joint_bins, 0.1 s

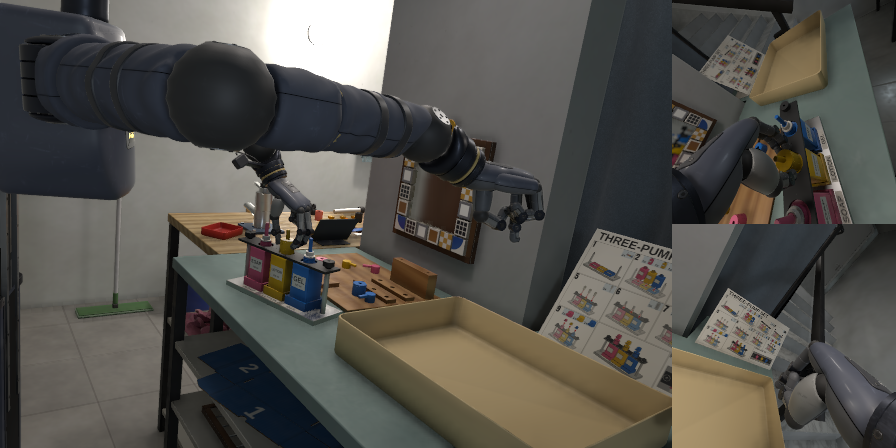R joints 93 62 -96 96 41 -41 60, 688 -331 296, 43 1 -90, 90 -1 43, 0, tips 21 44 80, 18 47 124, 6 44 75, -10 40 66, -22 39 60. L joints 108 49 -133 127 43 -35 64, 448 139 140, 0 1 -100, -79 62 1, 26, tips 14 -26 124, 24 -67 125, 6 -68 125, -10 -43 56, -22 -42 51. Torso joints 787. Base. Camera 212 -1005 456, 28 93 -22, 96 -26 12

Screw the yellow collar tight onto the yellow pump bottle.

128 128 128 128 128 128 128 0 128 128 128 128 128 128 128 128 128 128 128 128 128 128 128 129 128 126 128 130 132 122 30 128 128 128 128 128 128 128 128 128 128 128 128 128 128 128 128 128 128 128
